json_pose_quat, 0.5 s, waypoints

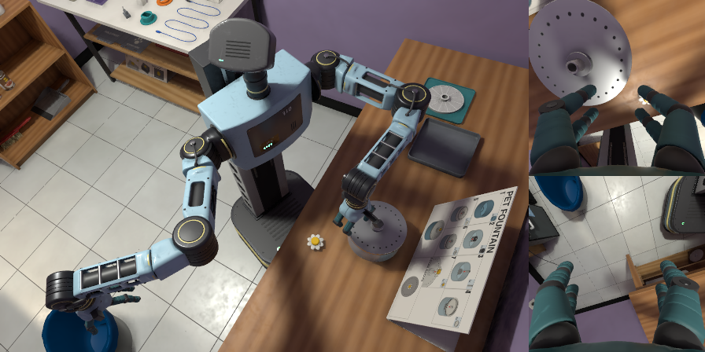R 216 -671 226, 0 0 -100, 0 100 0, 112, tips 19 -66 131, 19 66 131, -19 66 131, -19 -66 131. L 430 17 153, 1 -1 -100, 1 -100 1, 54, tips 19 35 131, 19 -35 131, -19 -35 131, -19 35 131. Base. Camera 712 -353 1201, -48 22 -85, 60 78 -14
{"right": {"position": [0.216, -0.671, 0.226], "rotation": [0.001, 0.000, -1.000, -0.001], "gripper": 0.112, "thumb": [0.019, -0.066, 0.131], "index": [0.019, 0.066, 0.131], "middle": [-0.019, 0.066, 0.131], "ring": [-0.019, -0.066, 0.131]}, "left": {"position": [0.430, 0.017, 0.153], "rotation": [0.005, 1.000, 0.007, 0.003], "gripper": 0.054, "thumb": [0.019, 0.035, 0.131], "index": [0.019, -0.035, 0.131], "middle": [-0.019, -0.035, 0.131], "ring": [-0.019, 0.035, 0.131]}, "base": [0.000, 0.000, 0.000]}

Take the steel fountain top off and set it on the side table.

{"right": {"rotation": [0.000, 0.000, -1.000, 0.000]}, "left": {"position": [0.473, 0.081, 0.156], "rotation": [0.001, 1.000, 0.007, 0.003], "thumb": [0.019, 0.036, 0.131], "index": [0.019, -0.036, 0.131], "middle": [-0.019, -0.036, 0.131], "ring": [-0.019, 0.036, 0.131]}}
